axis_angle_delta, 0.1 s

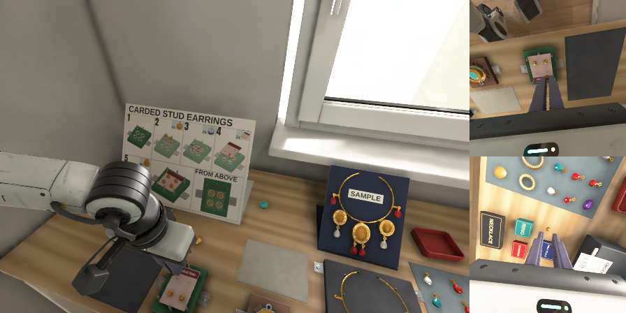R 173 -638 59, 0 0 -100, 97 -23 0, 20. L 375 93 77, 12 -5 -99, 39 92 0, 7. Base. Camera 157 -10 516, 80 -9 -60, -11 -99 0

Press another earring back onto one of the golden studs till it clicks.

right position: 0.0 0.0 0.0; rotation: -0.85 -0.15 0.50 0.1
left gripper: 0.0
